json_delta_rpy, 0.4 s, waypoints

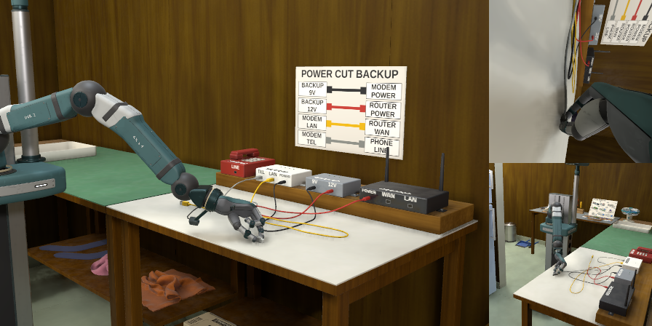R 732 423 14, 78 -8 -62, 24 96 17, 1, tips 15 34 124, 16 56 125, 7 44 69. Base. Camera 1710 -576 453, -71 69 -17, 70 72 -1

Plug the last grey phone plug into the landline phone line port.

{"arm": {"position": {"x": 0.1, "y": 0.3, "z": 18.0}, "rotation": {"roll": 0.0, "pitch": 0.0, "yaw": 0.1}, "grip": 0.00, "thumb": {"thumb_x": 2.0, "thumb_y": 15.0, "thumb_z": -4.0}, "index": {"index_x": 2.6, "index_y": -13.2, "index_z": -5.5}, "middle": {"middle_x": 0.0, "middle_y": 0.1, "middle_z": -5.2}}}
